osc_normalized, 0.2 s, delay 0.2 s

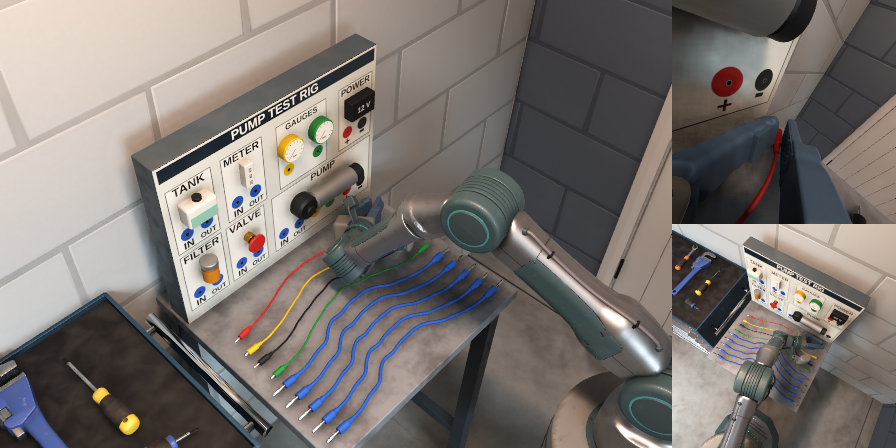R 752 -54 912, 50 -82 -28, -83 -55 14, 9. Base. Camera -77 804 2057, 53 -47 -71, -67 -75 0

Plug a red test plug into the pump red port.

[-0.052, 0.028, 0.097, -0.063, 0.055, 0.322, 1.00, 0.000, 0.000, 0.000]
